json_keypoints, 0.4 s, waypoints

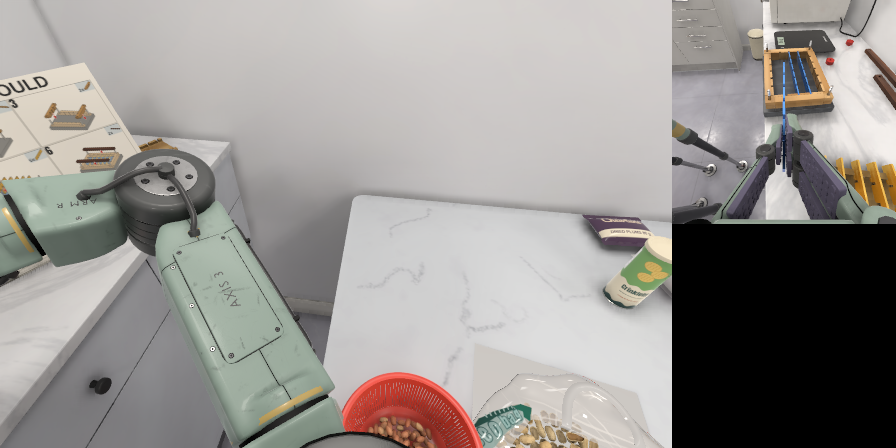R 16 480 124, -76 8 -64, 10 99 0, 2. Base. Head 9 43. Camera 238 12 450, 73 11 -68, 15 -99 0
{"arm": {"points": [107.4, 470.5, 201.4, 14.9, 469.3, 124.2, 17.2, 491.6, 124.3]}, "base": [0.0, 0.0, 0.000], "head": [0.149, 0.746]}

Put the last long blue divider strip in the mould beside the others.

{"arm": {"points": [5.9, 489.9, 182.6, -86.6, 483.4, 105.8, -85.9, 503.4, 106.0]}, "base": [0.2, 0.1, 0.000]}
